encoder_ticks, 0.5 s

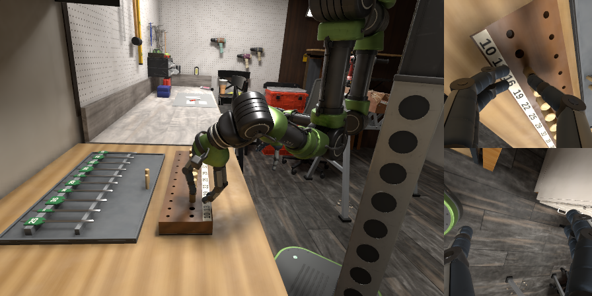R joints 5 -10 100 12 -106 19, 416 -231 691, 37 -5 -93, 84 -41 36, 126, tips 0 -75 146, 12 74 147, -12 74 147. L joints 76 -14 129 45 -88 123, 257 502 864, 18 4 -98, 97 17 19, 25, tips 0 22 146, 12 -20 147, -12 -19 146. Torso joints 594. Base. Camera -89 927 1177, 53 -78 -34, -81 -58 6
2105,1931,3190,2186,843,2264,126,0,-75,146,12,74,147,-12,74,147,2910,1883,3512,2560,1044,3451,25,0,22,146,12,-20,147,-12,-19,146,594,0,0,2048

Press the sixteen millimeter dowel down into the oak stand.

2105,1931,3191,2186,842,2265,126,0,-75,146,12,74,147,-12,74,147,2895,1892,3512,2537,1035,3470,17,0,14,144,12,-19,147,-12,-19,146,594,0,0,2048
